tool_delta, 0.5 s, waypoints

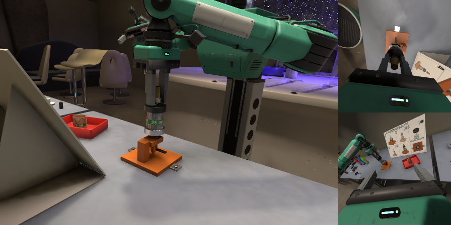R -159 -49 940, -14 36 -92, -93 28 24, 110. L -24 110 496, 1 100 2, -61 2 -80, 32. Camera 275, 2 28 96, 100 -6 0

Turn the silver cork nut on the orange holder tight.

R500500500500500500500 L500501500500500511488
